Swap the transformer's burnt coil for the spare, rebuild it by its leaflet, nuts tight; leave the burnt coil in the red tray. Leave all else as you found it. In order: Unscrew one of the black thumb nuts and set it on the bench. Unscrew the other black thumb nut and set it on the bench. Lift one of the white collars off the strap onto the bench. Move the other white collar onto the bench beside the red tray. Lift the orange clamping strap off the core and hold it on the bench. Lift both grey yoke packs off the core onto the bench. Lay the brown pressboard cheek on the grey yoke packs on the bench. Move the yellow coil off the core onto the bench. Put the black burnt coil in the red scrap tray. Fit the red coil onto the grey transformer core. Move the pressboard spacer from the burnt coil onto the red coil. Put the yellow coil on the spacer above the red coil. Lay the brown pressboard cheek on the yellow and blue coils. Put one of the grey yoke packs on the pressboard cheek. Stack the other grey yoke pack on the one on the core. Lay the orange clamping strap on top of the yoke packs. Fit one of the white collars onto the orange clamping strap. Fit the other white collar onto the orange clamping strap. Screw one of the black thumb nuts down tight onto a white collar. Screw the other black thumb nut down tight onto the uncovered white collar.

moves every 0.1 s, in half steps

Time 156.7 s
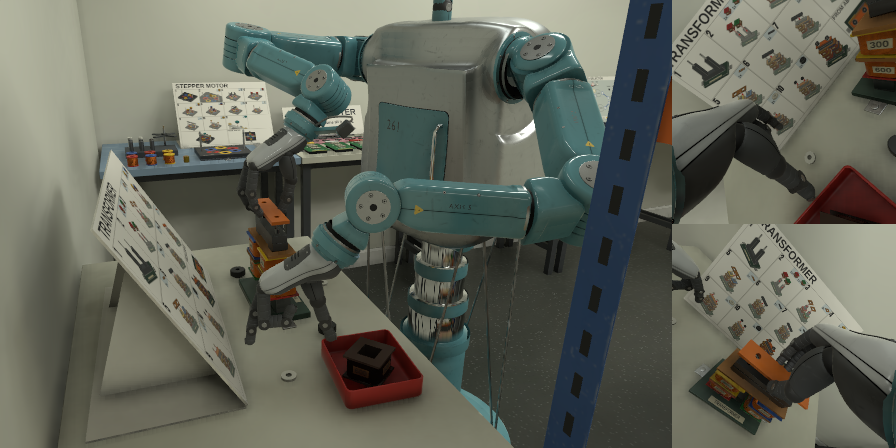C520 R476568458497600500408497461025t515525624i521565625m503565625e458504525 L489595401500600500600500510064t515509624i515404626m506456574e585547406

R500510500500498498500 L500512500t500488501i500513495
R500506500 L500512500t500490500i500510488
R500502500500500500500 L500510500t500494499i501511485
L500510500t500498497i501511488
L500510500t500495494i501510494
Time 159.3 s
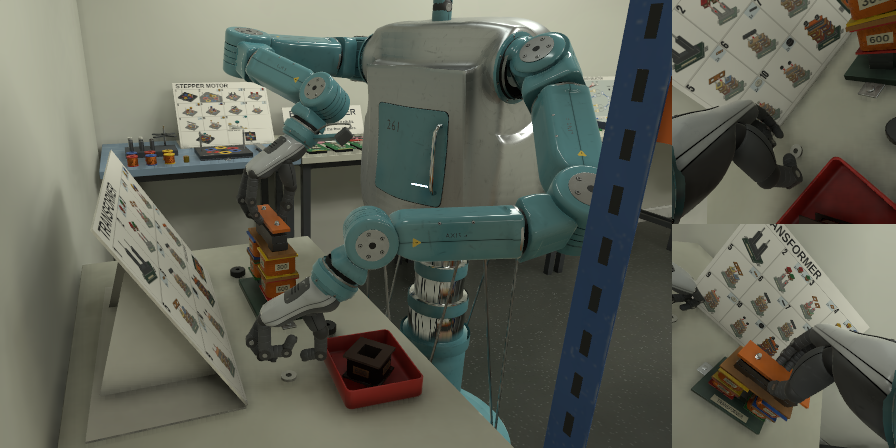C520 R476571458499600499408499461025t514526624i521565625m504566625e458506525 L489606401500600500600500509017t517476607i517431607m506457575e584551408

R502502500
R500502502
hold
R498504502t501515496
R498504500
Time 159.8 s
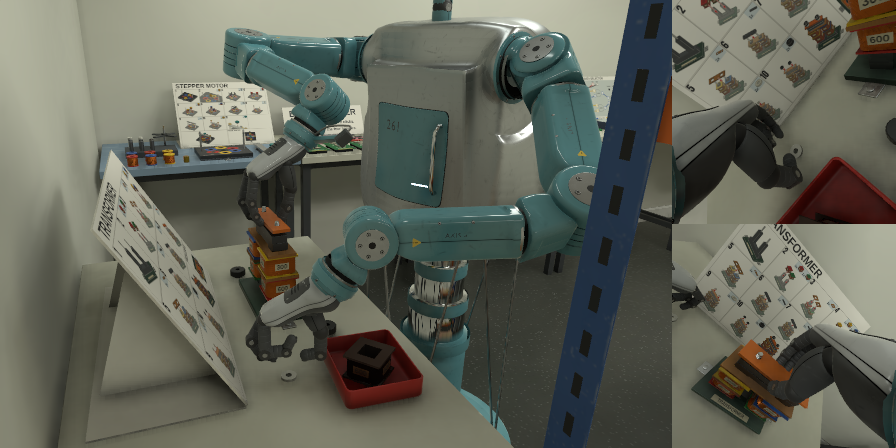C520 R476572458499600499408499461025t514526624i521565625m504566626e458507525 L489606401500600500600500509017t517476607i517431607m506457575e584551408

R498504498
hold
R500502500
R502504500
R502506500t501512497i500493498m500495498
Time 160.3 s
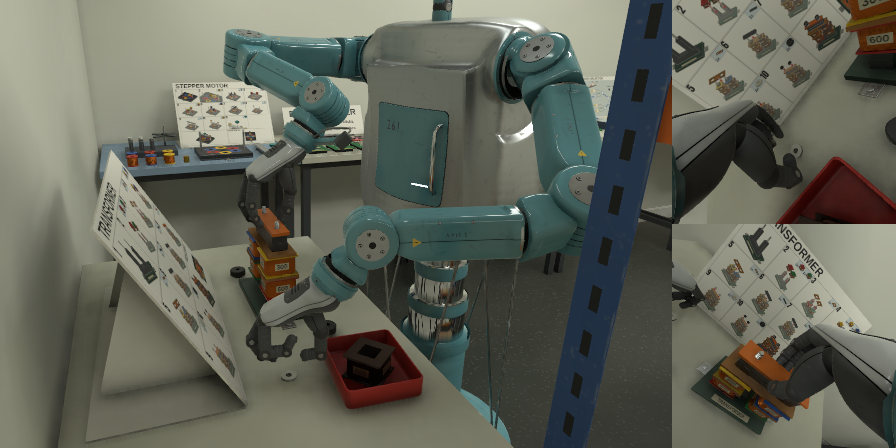C520 R476573458499600499408499461025t514526624i521565625m504566626e458507525 L489606401500600500600500509017t517476607i517431607m506457575e584551408

R500504500t500504499i500498499m500498499
Rt500499500i500501500m500501500
Rt500499500i500502500
Rt500498500i500502500m500502500
Rt500498500i500502500m500503500
Rt500495500i500506500m500507500
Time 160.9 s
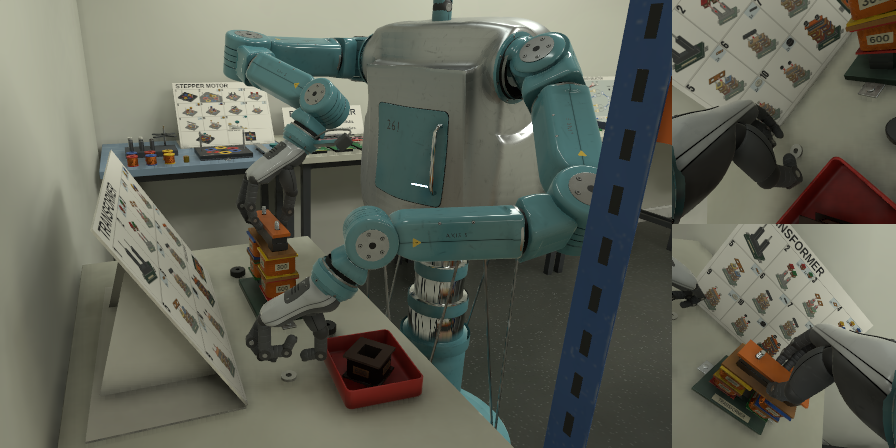C520 R476573458499600499408499461031t514523624i521568625m504568626e458508525 L489606401500600500600500509017t517476607i517431607m506457575e584551408

Rt500493500i500508500m500508500
Rt501496500
hold
hold
hold
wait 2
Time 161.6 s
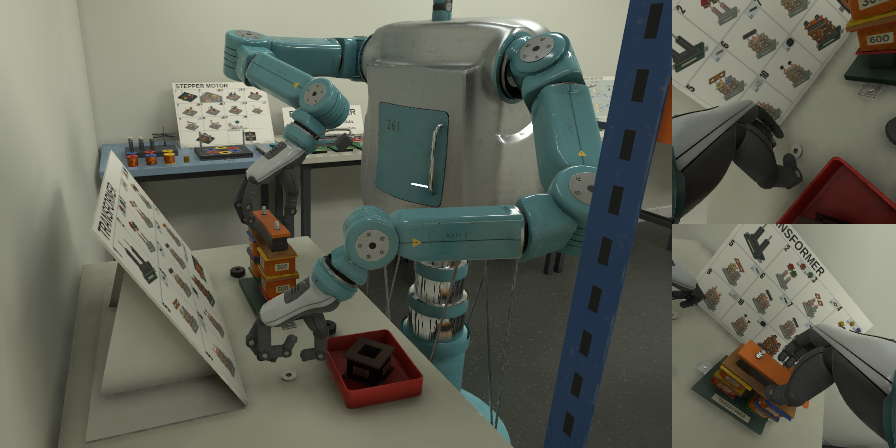C520 R476573458499600499408499461044t515518624i521576625m504576626e458508525 L489606401500600500600500509017t517476607i517431607m506457575e584551408

R500478500 L500514500
R498456502t500501500i500499500m500499500e497470507 L498526500
R485442519500498500500e486460527 L498530502
R470442537500496500500e474458551 L500526502
R458454553500492500500 L500520500
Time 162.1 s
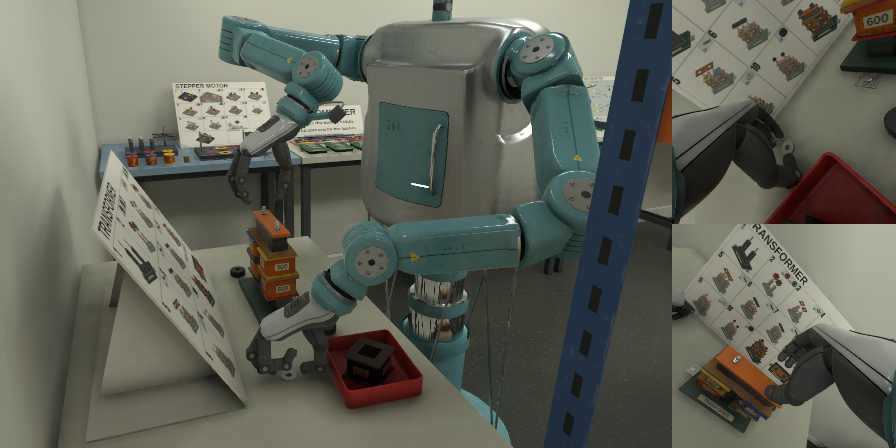C520 R472561463498600499409498459042t515518624i521575625m504575626e455501531 L489612401500600500600500509017t517476607i517431607m506457575e584553410

R455476558500490500500 L500516500t500497500i500502500
R458516553502488498500 L500510500t501495500i501505501
R465554544502488498500
R471584535502490500500 Li501505501
R475596530500490500500e489548530 Lt500498500i500505500
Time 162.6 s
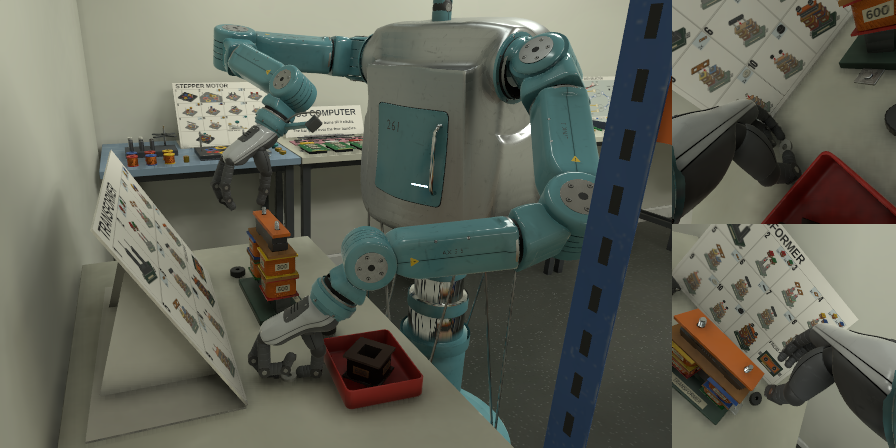C520 R463572475499600500413499450042t515518624i521575625m504575626e447505547 L488614401500600500600500509010t518471607i518436608m506457575e583554410

R476602528500488500500e491546530 Lt500498500i500505500
R476602528500488500500 Lt500498500i500505500
R478600528500490500500 Lt500501499i500501499m500500499
R480596528500490500500 Lt500499499i500502499m500500497
R487580518 Li500501499
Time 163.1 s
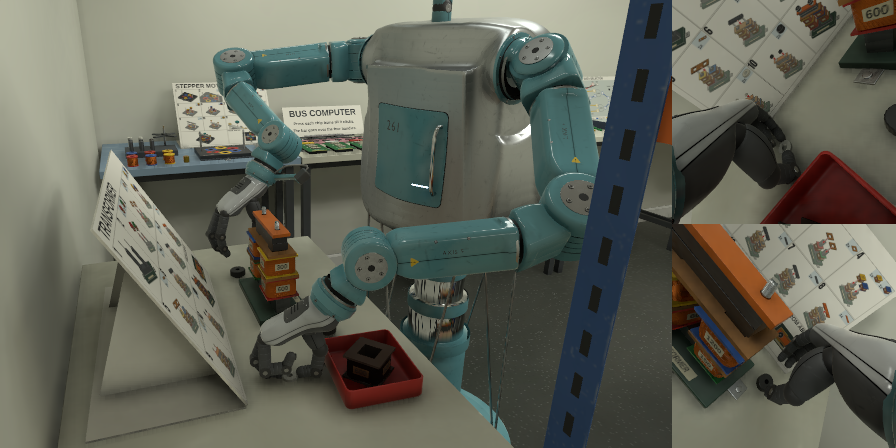C520 R457598482500600500419500442042t515518624i521575625m504575626e446518555 L489614401500600500600500509009t517471606i518439607m506456573e583554410

R491558509500498500500e504528501 Lt500496499i500503499m500500497
R498530500 Lt500497499m500500497
R500510500
Lm500500497
hold
L500498500
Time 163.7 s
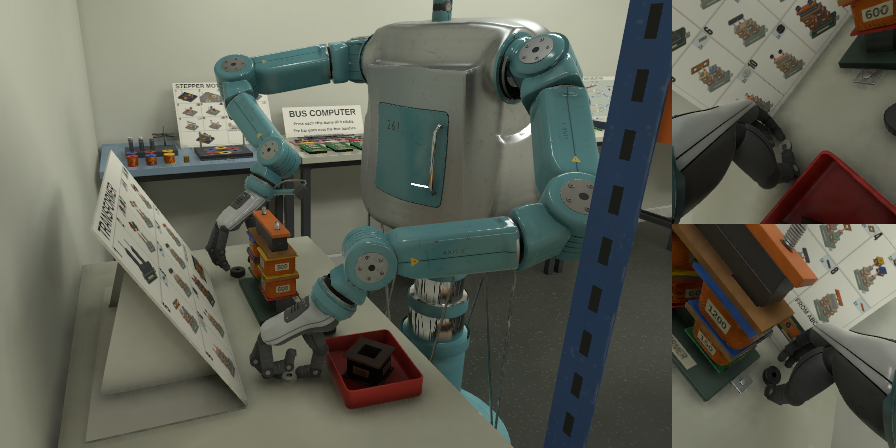C520 R457604483500600500419500442042t515518624i521575625m504575626e446522555 L489614401500600500600500509008t517470607i518438608m506456568e583554410

L500494500m500499498
L500488498
L500484502
L497470517500506500500
L491452534500512500500
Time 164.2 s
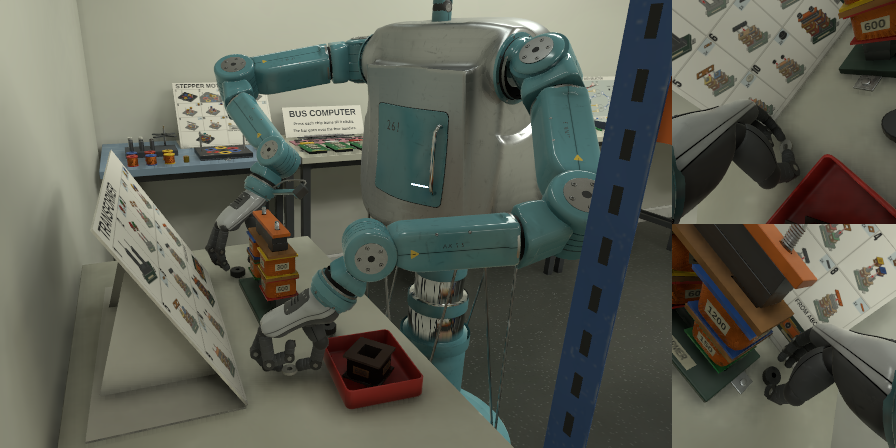C520 R456603483500600500419500442042t515518624i521575625m504575626e446522556 L489610402500600500600500508008t517470607i518438608m506455566e584553409

L486432551500520500500
L484422563502524500500
L483416568500526500500
L483414570500526500500
L483414570502526500500e466470489
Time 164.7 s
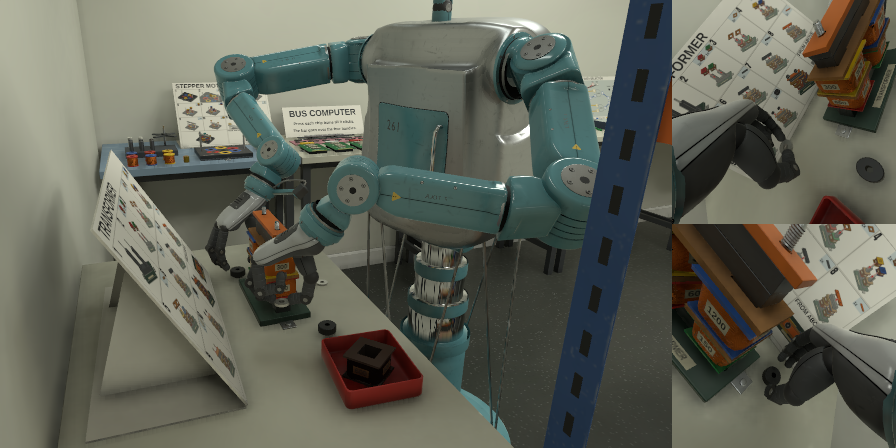C520 R456603483500600500419500442042t515518624i521575625m504575626e446522555 L484590418500600499599500487008t517470607i518438608m506455566e580547407

L483416570502526500500
L482422574500526500500
L480432580500526500500
L479446584500526498500
L476460591502526498500
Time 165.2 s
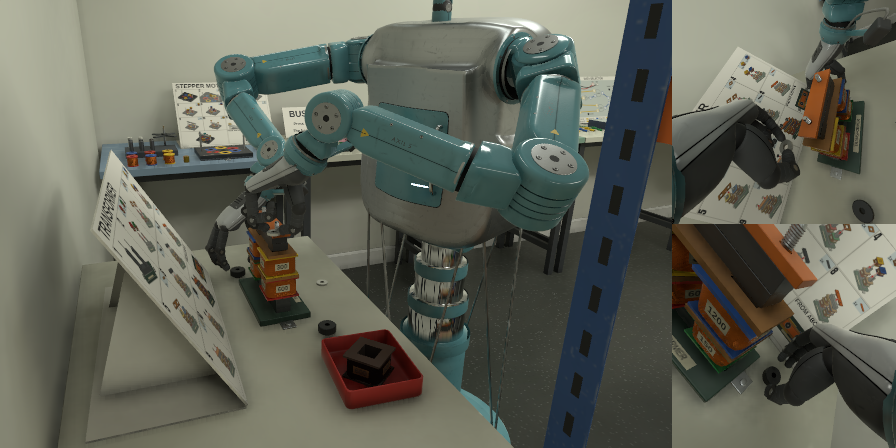C520 R456603483500600500419500442042t515518624i521575625m504575626e446522555 L480571438500600499593500464008t517470607i518438608m506455566e567541407

L473472599502526500500
L474480603500526500500
L474486603500524500500
L477492595502522500500
L486512563502516500500
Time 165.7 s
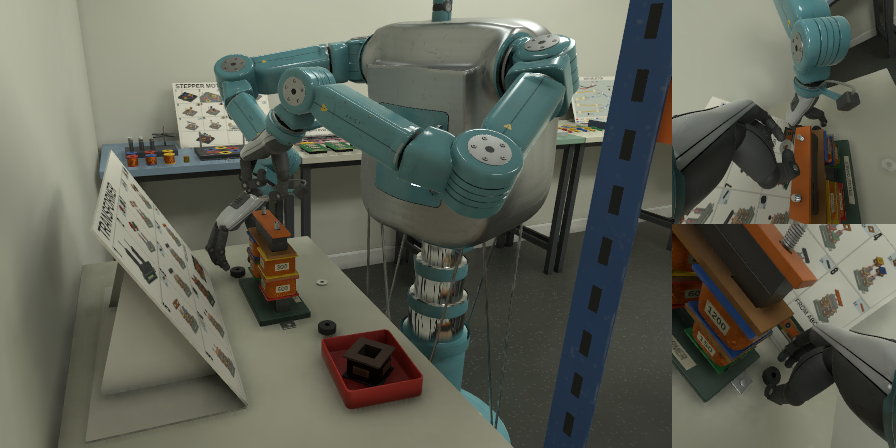C520 R456603483500600500419500442042t515518624i521575625m504575626e446522555 L473566464501600500583499444008t517470607i518438608m506455566e551541415

L492530528
L499526506
L500510502500500502500
hold
hold
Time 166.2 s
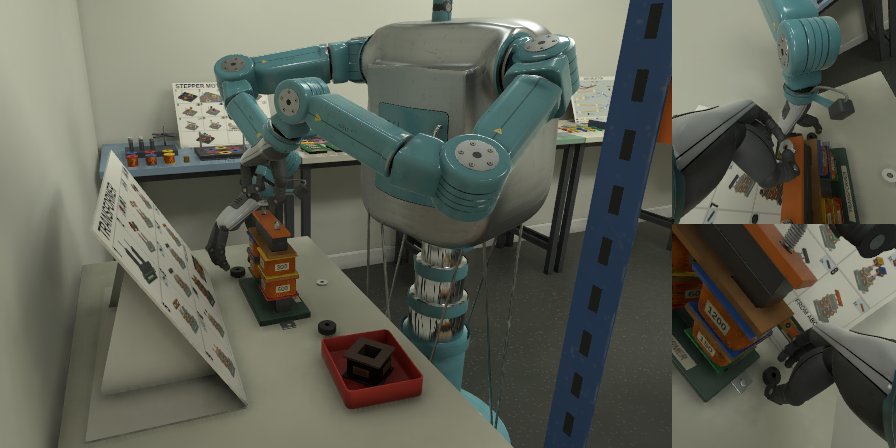C520 R456603483500600500419500442042t515518624i521575625m504575626e446522555 L472570468500600500581500442008t517470607i518438608m506455566e550543418

hold
L500504498502500498500
L500508498504500497500
L498510498
L500512500
L500508500
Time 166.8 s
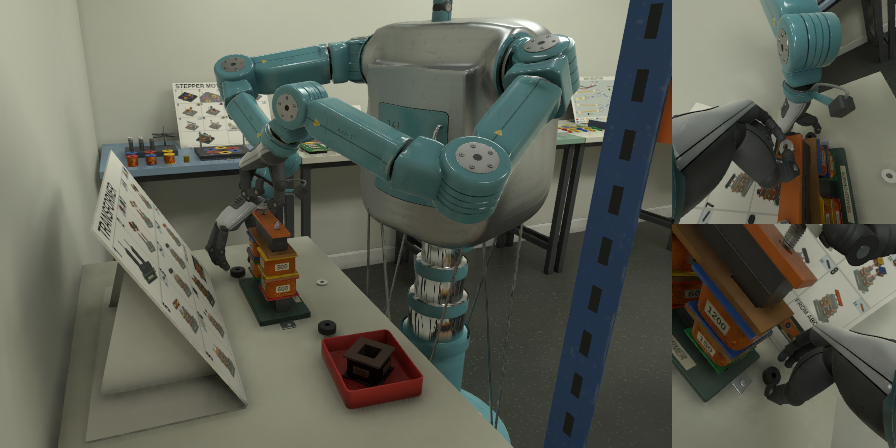C520 R456603483500600500419500442042t515518624i521575625m504575626e446522556 L472572468501600502581500442008t517470607i518438608m506455566e550544418

hold
Lt500499499
Li501503499m500501501
hold
L500502500503500495500
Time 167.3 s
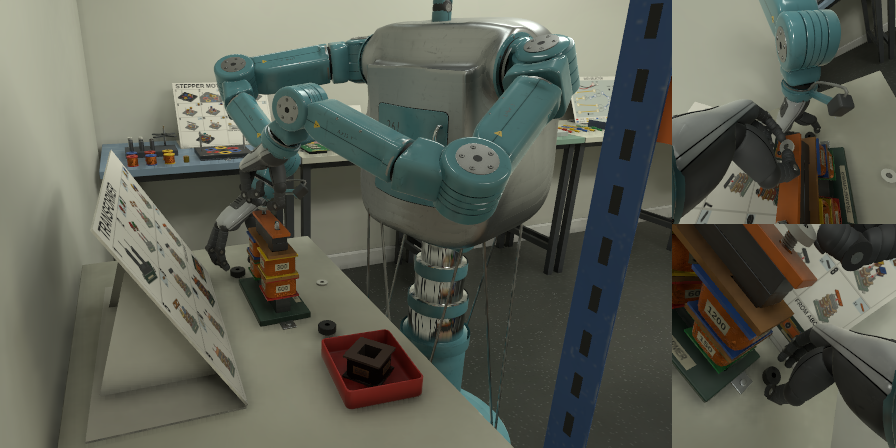C520 R456603483500600500419500442042t515518624i521575625m504575626e446522556 L472572468501600502581500442008t517470607i518438608m506456567e550544418

L500504500511500490500m500500501
L500504500516502487500
L500506498520502485500
L500508500516500487500
L500510500509500492500
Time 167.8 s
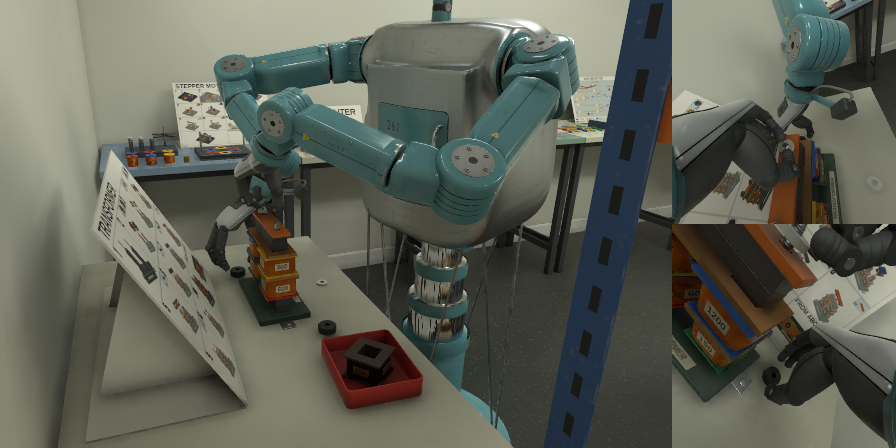C520 R456604483500600500419500442042t515518624i521575625m504575626e446522555 L472574468512598515581499441008t517470606i518438608m506456568e549545419

L500510500i500502500
Lt501500500i500501500
Lt500501500i500499500
Lt500502500i500498500
Lt499503500i500497500
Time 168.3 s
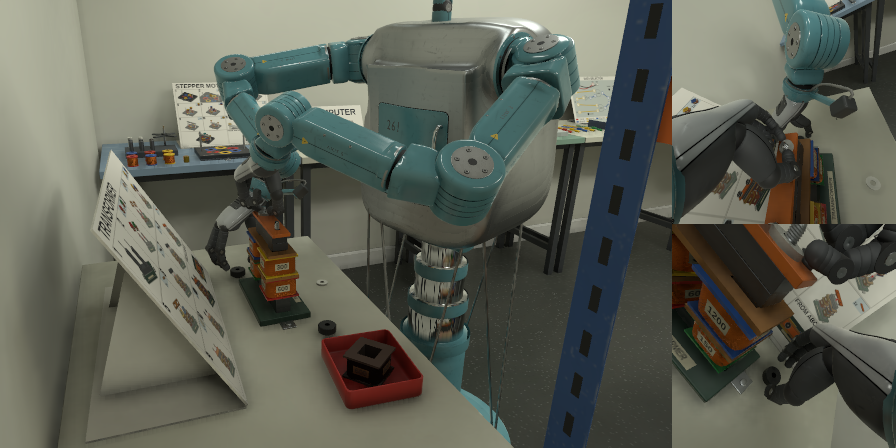C520 R456603483500600500419500442042t515518624i521575625m504575626e446522555 L472575468513598516581499441010t517471606i518437608m506456568e549545420

Lt499505500i499494499m500500502
Lt499505500i499493499m500500504
Lt500504500m500500505
Lm500500504
hold
hold
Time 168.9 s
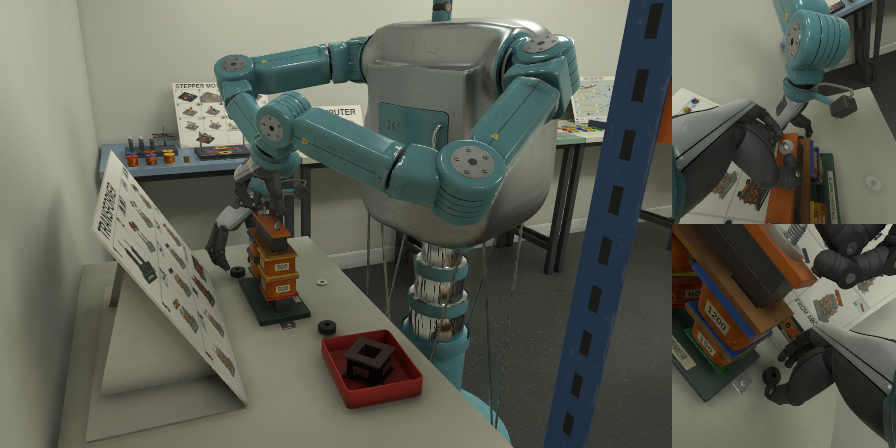C520 R456603483500600500419500442042t515518624i521575625m504575626e446522556 L472575468513598516581499441019t517477606i517429607m506456574e549545420

Lm500500501
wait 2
L500478500
L502458500500498500500
L509448505498492500500t500497499i500502499m500500499
L519454507496486501500t500499500i500501500m500500501
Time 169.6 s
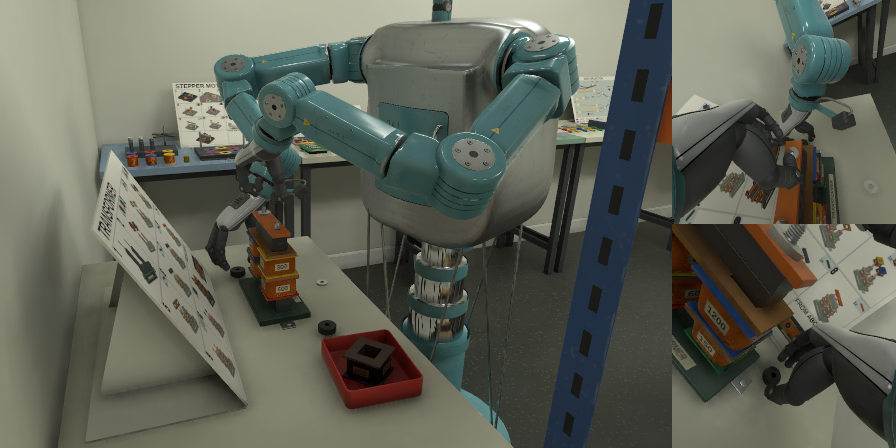C520 R456603483500600500419500442042t515518624i521575625m504575626e446522556 L473567469512598515583499444018t517476606i517430607m506456574e548542419

L532464511492476503500t500497500i500502500m500500499e519484477
L543476513490468504500t500495499i500504499m500500497
L547482517490464502500t500501500i500500501m499500500
L548484519492464501500i500499501m500500501
L548482519490464504500t500503501
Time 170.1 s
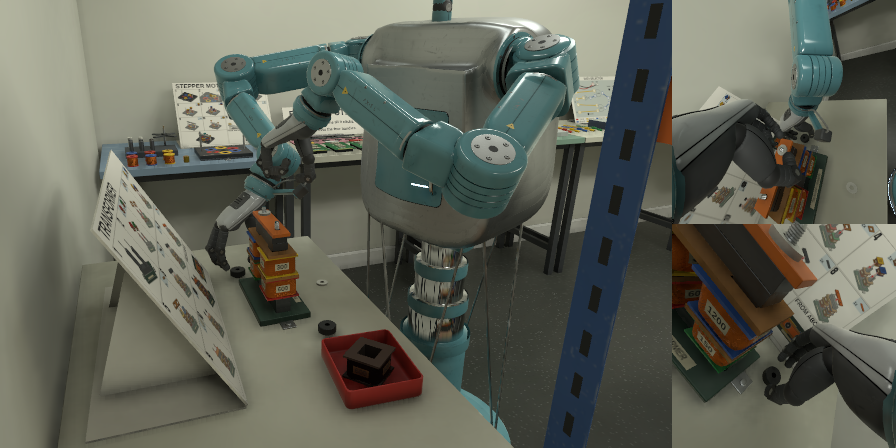C520 R456603483500600500419500442042t515518624i521575625m504575626e446522556 L484560472505599510596498470016t517475606i517431608m506456574e553540414

L547482517490464504500
L547482517490464502500
L547484517490464502500
L544488511490464502500
L541498505492468503500e483482505
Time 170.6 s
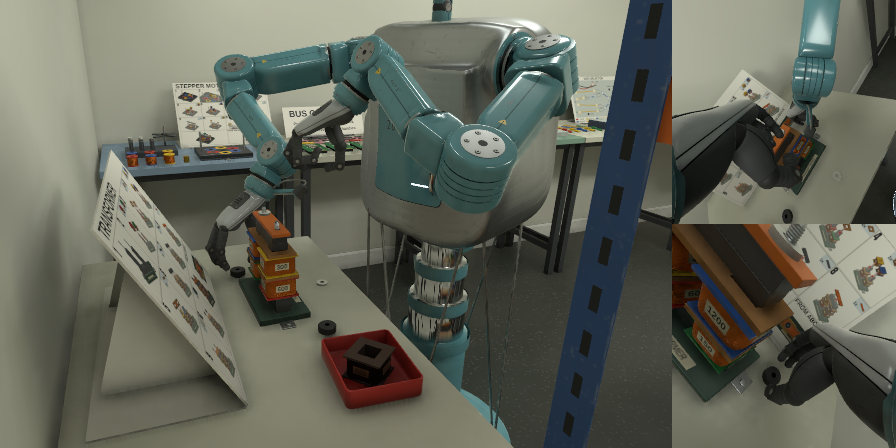C520 R456603483500600500419500442042t515518624i521575625m504575626e446522556 L496557475500600502600499503017t517476607i517431608m506456574e550539415

L527538502494478501500e501492494
L510580498e525522492
L502606500e540548498
L500610500e545554501
L500610500e548560508
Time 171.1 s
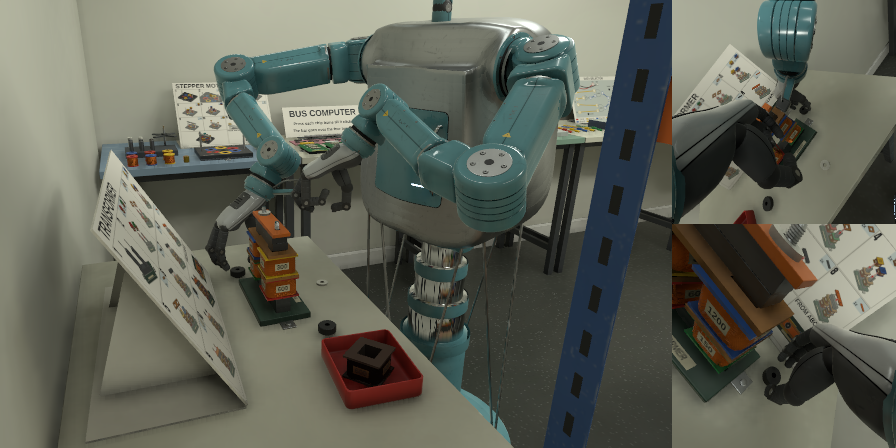C520 R456603483500600500419500442042t515518624i521575625m504575626e446522555 L499579475500600500600500509017t517476607i517431608m506456574e556545414

L500610500
L500608500
L500602500
L500582500500500502500
L500560500
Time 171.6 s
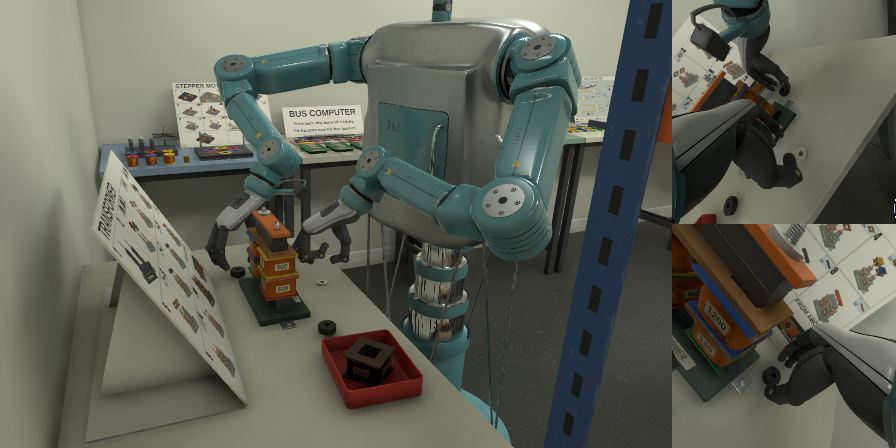C520 R456603483500600500419500442042t515518624i521575625m504575626e446522556 L499604475500600500600500509017t517476607i517431608m506456574e566557418

L500532500
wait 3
L500500500
L500502500
L500514500
L500526500
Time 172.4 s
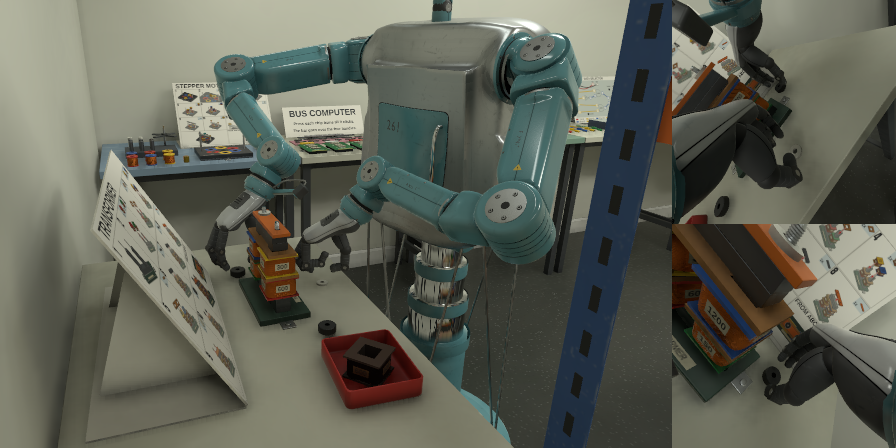C520 R456603483500600500419500442042t515518624i521575625m504575626e446522555 L499608475500600500600500509017t517476607i517431608m506456574e568559419

L500528500e500504502
L498522500
L498518500
L500518500
hold
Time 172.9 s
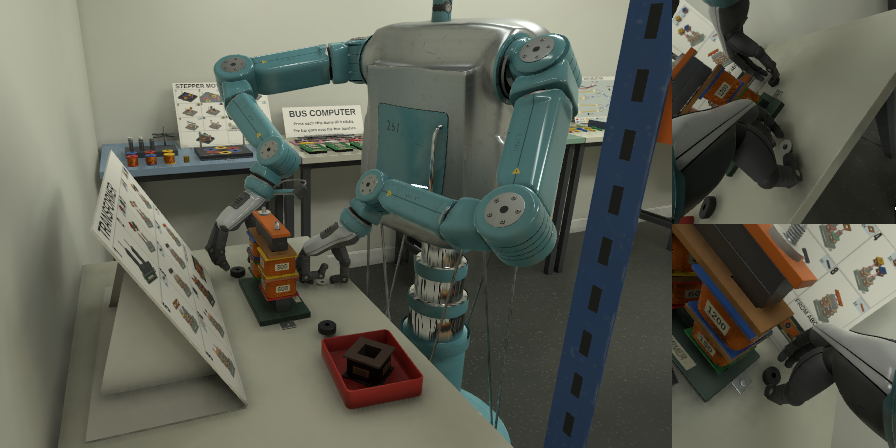C520 R456603483500600500419500442042t515518624i521575625m504575626e446522556 L498614475500600500600500509017t517476607i517431607m506456574e569561420

hold
Lt500497500i500502500
Lt500495500i500505501
hold
Lt501497500i501505500
Lt501498500i501505500
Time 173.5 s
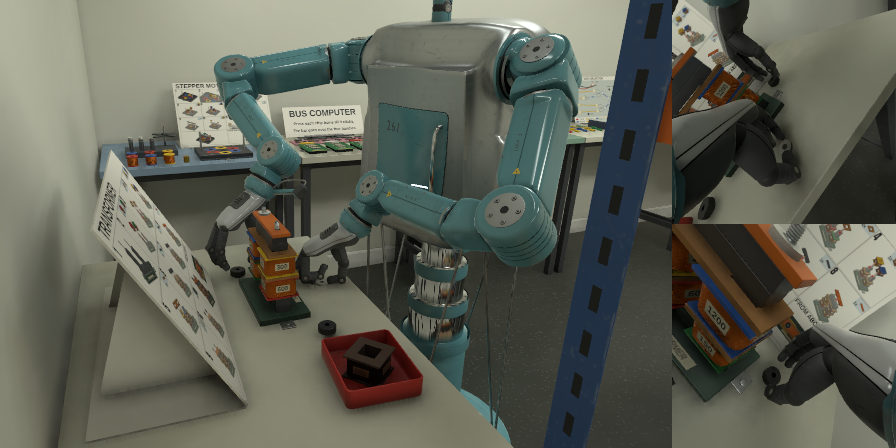C520 R456603483500600500419500442042t515518624i521575625m504575626e446522556 L498614475499600500600501509010t517471606i518436608m506456574e569561420

Li501505500
L502504500t500501500i499500500
Lt500500499i500501499m500500499
Lt500499499i500501499m500500497
L502498498t500498499i500503499
L502492500m500500497
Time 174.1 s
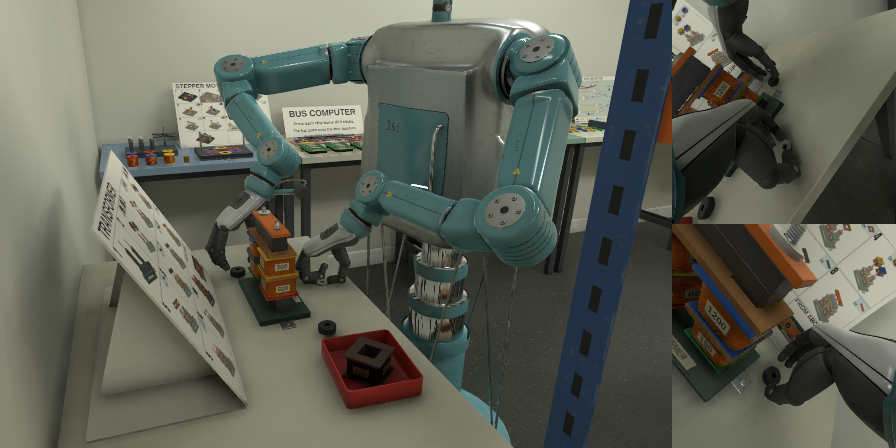C520 R456603483500600500419500442042t515518624i521575625m504575626e446522556 L498614475500600500600500509009t517471606i518438607m506456572e569561420

L500488500i500503500m500500497
L500482500m500500497
L500464500m500500497
L500442500
L498418500e475470486
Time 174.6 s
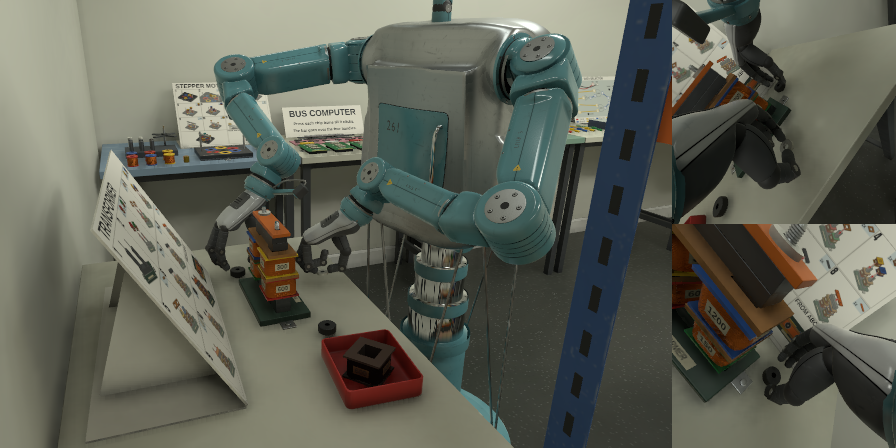C520 R456603483500600500419500442042t515518624i521575625m504575626e446522556 L499606475500600500600500509008t517470606i518438608m506456567e567559418

L500400500e467462485
L500392500e463458486
L500392500e460458490
L500392500e456454493
L500390500
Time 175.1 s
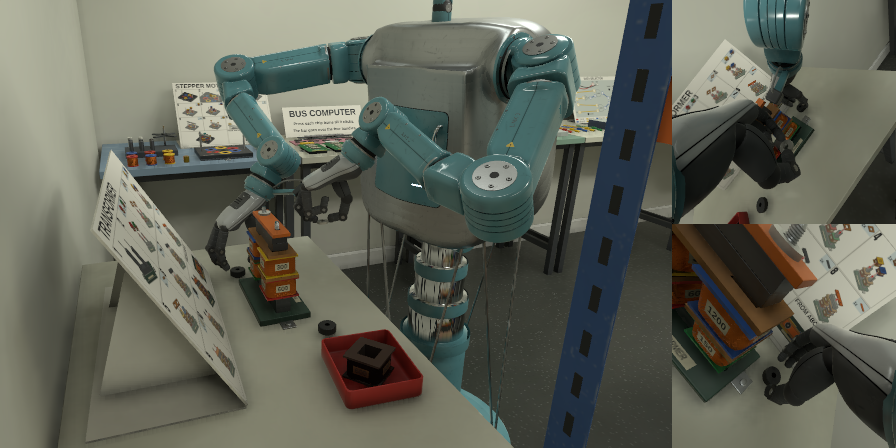C520 R456603483500600500419500442042t515518624i521575625m504575626e446522556 L499578475499600500600501509008t518470606i518438608m506456567e558548415

L500390500
L498394500e454432493
L495406493500504498500e467418483
L487420484500510500500t500499500e487430480
L479448469500520500500
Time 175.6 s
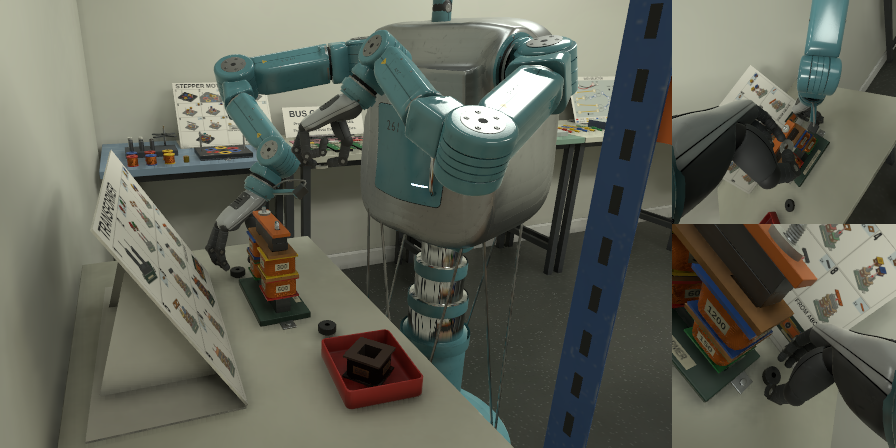C520 R456604483500600500419500442042t515518624i521575625m504575626e446522555 L497553474500600500600500506008t518470606i518438608m506456567e549531412

L469476456500528500500
L463496447500534500500m500500501
L463510445500536500500e544518481
L465522447500538500500
L466534451500538500500
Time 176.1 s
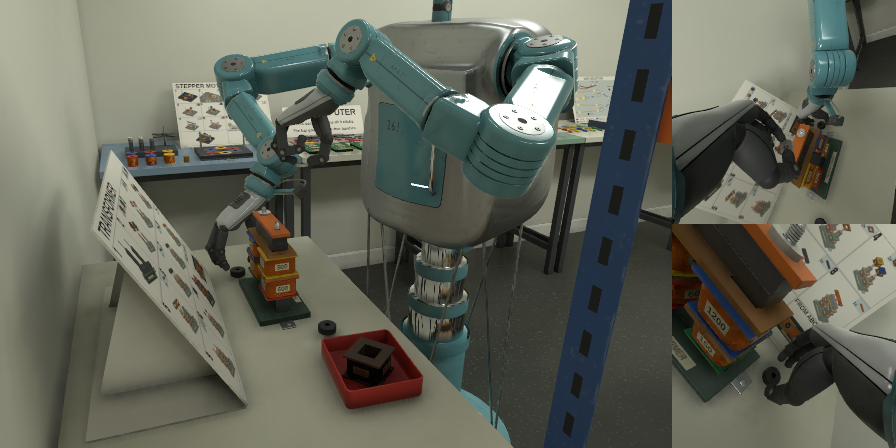C520 R456603483500600500419500442042t515518624i521575625m504575626e446522556 L489552461500600500597500476008t518470607i518438608m506456568e558531407

L468542454500538500500
L471548456500538502500i501503498m500500499
L471550458500538502500t500497499i501504498
L474550462500534500500
L482550475498522500500
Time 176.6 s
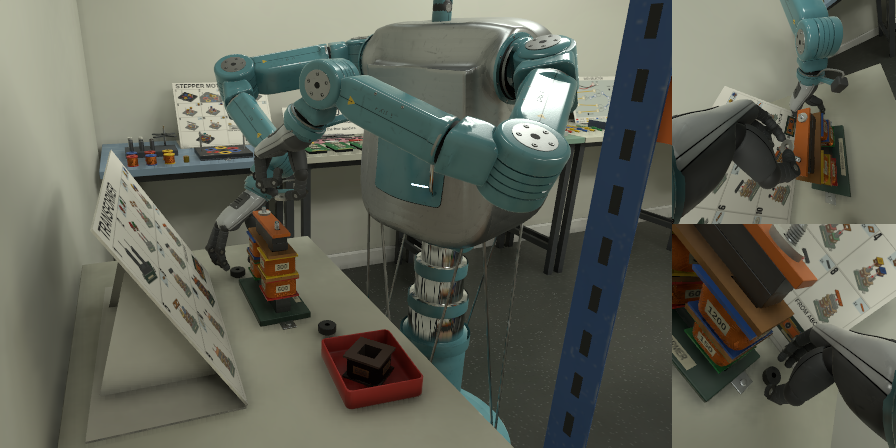C520 R457603483500600500419500442042t515518624i521575625m504575626e446522555 L481564450500600501584500446008t518470607i518438608m506456567e562536407

L492546489498510500500
L500530498
hold
hold
hold
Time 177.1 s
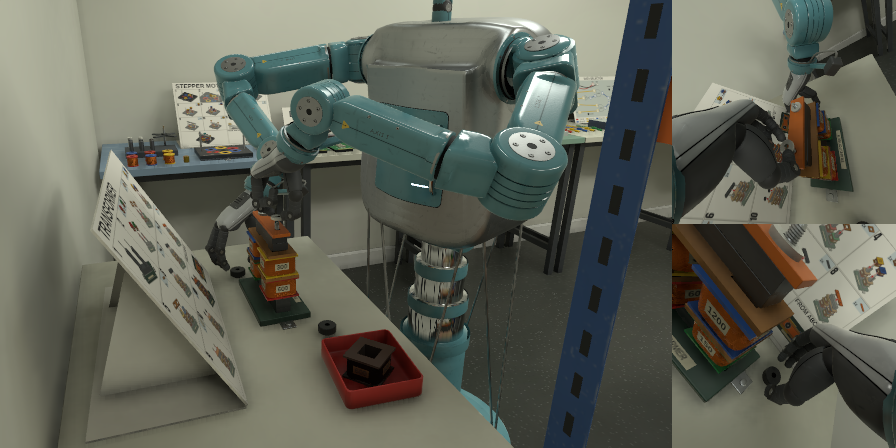C520 R456603483500600500419500442042t515518624i521575625m504575626e446522555 L480570449500600500582500442008t518470607i518438608m506456567e563538407

L498502498504502497500
L497504496509502494500
L498508498
L500512500
L500510500
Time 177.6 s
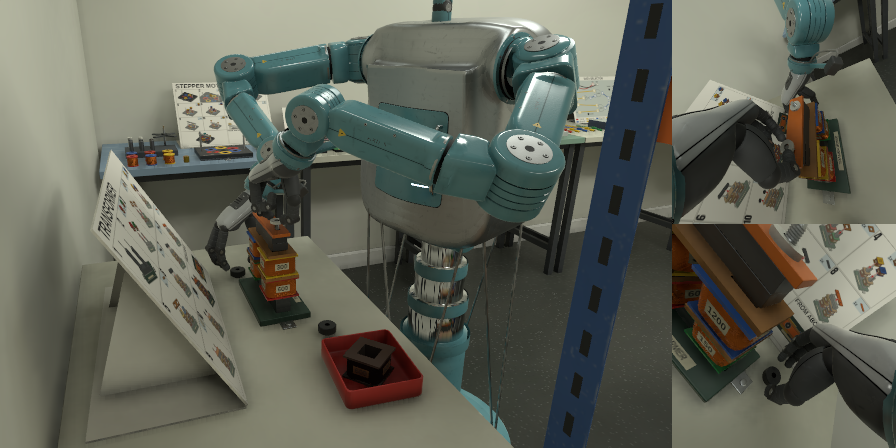C520 R456603483500600500419500442042t515518624i521575625m504575626e446522555 L480572448503600504581500441008t518470607i518438608m506456567e562539408

hold
hold
hold
L500506502
L500510502500500498500
L500512500
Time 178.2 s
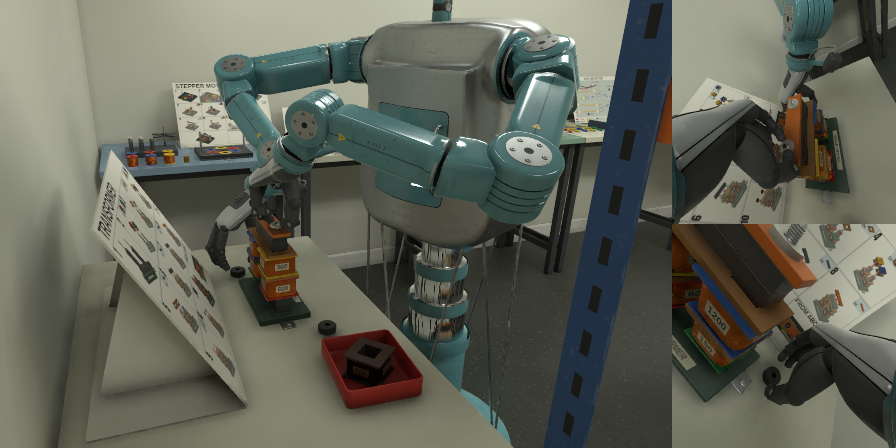C520 R456603483500600500419500442042t515518624i521575625m504575626e446522555 L480574448504600504581499441008t518470607i518438608m506456567e562540408

L500510500t499498498i500503499m500500499
L500508500t500499500i500501500m500500499
Lt500501500i500499500m500500501
Lt500502500m500500501
Lt500503500i500498500
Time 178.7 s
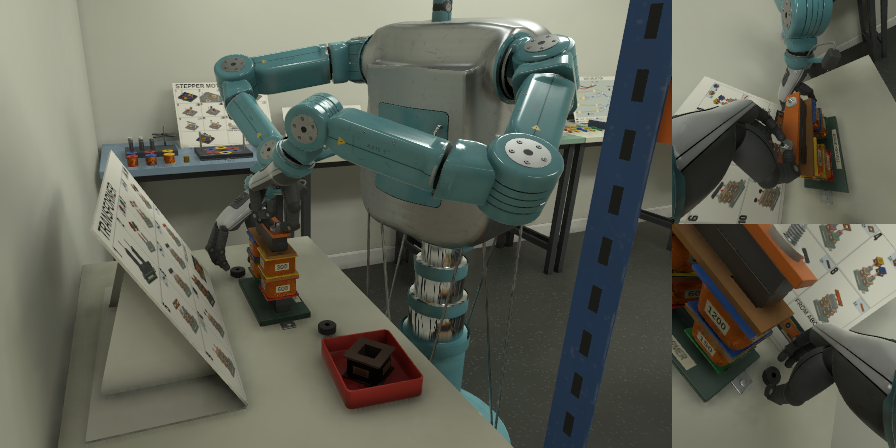C520 R456603483500600500419500442042t515518624i521575625m504575626e446522556 L480575448504600504581499441009t517471607i518438608m506456567e562541408

Lt500503500i500497500
Lt499506500i499492500m500500502
Lt499504500m500500505
Lm500500505
Lm500500504
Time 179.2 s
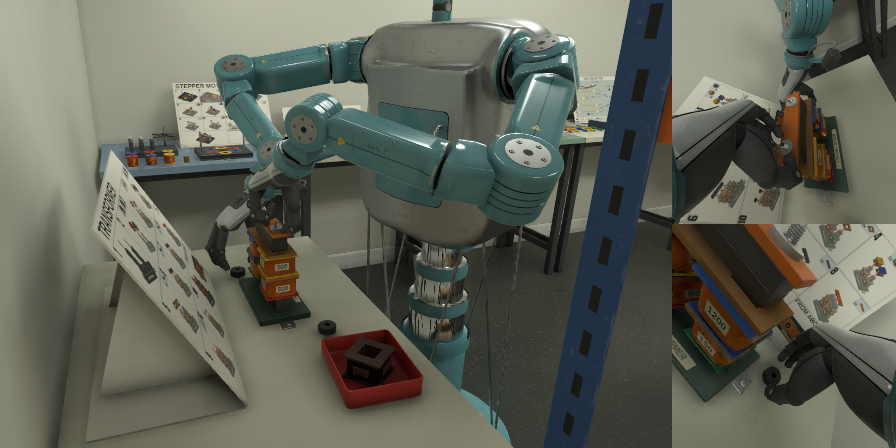C520 R456603483500600500419500442042t515518624i521575625m504575626e446522555 L480575448504600504581499441019t517477607i517430608m506456572e562541408

Lt500500499
Lm500500502
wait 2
R500512498 L500480500
R500524498t500502500i500497500m500497500 L500460500500498500500
R500526500t500504500i500495500m500494500 L506454497500492500500
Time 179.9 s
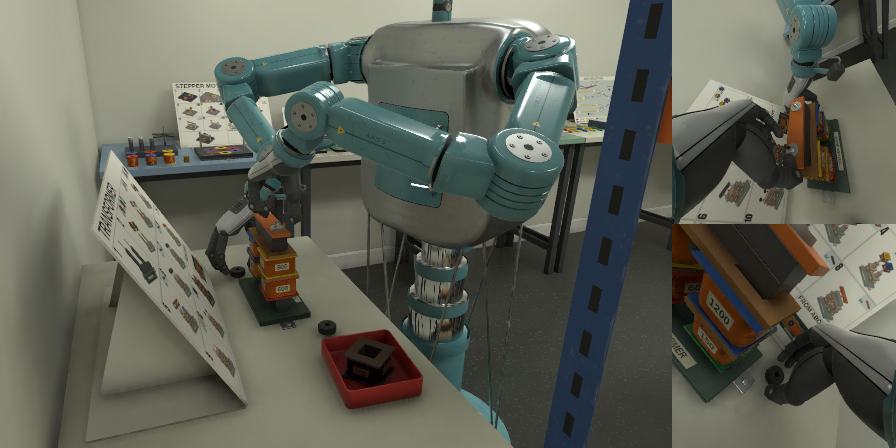C520 R456607482500600500419500442040t515519624i521574625m504574626e447524555 L480570448503600504582499442019t517477606i517429608m506456574e562539408

R500520500t500504500 L513464492500486500500
Rt500504500i500495500m500494500 L521482482500476500500
R500504500t500504500i500495500m500494500 L527500477500468500500
Ri500495500m500494500 L530512475498464500500
Rt500504500i500495500m500494500 L531514477498464500500
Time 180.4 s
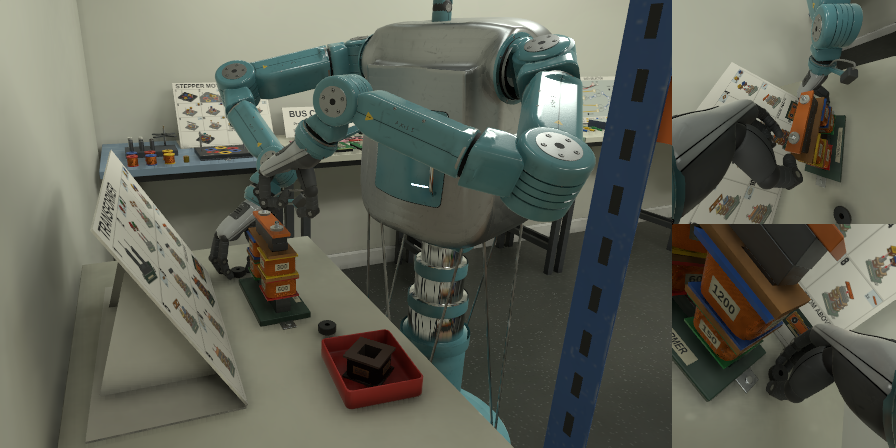C520 R456608482500600500419500442026t516524624i521566625m504565626e447526555 L486568443502600504594499465019t517477606i517429608m506456574e569538404

Rt500504500i500495500m500494500 L529516477498464500500
Rt500499500i500497500m500500499 L527520479498464498500
Rt500505499i500498499m500498499 L523524482498462498500
R500496500t500511497i499496498m500497498 L520528485498462500500
R500472500t501515496i499493497m500495498 L518532487498464500500
